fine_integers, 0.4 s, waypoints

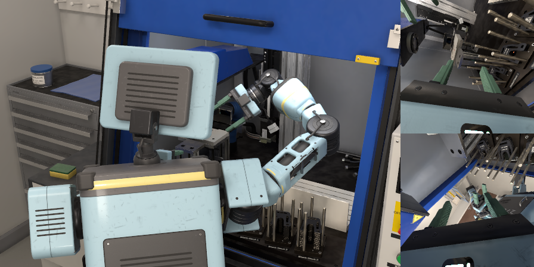R 505 -274 337, -2 84 -55, -60 -45 -67, 77. L 424 -112 223, 78 -55 -29, -27 13 -95, 63. Base. Camera -1259 38 1083, 91 -12 -41, -14 -99 -2
50527,-27352,33722,-20679,6740,3871,7688,42414,-11218,22347,-10515,19045,-14402,6293,0,0,0

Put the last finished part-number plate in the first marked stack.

50522,-27339,33731,-20675,6799,3831,7688,38679,-9464,25874,-10368,19119,-14381,7693,-13,-30,4
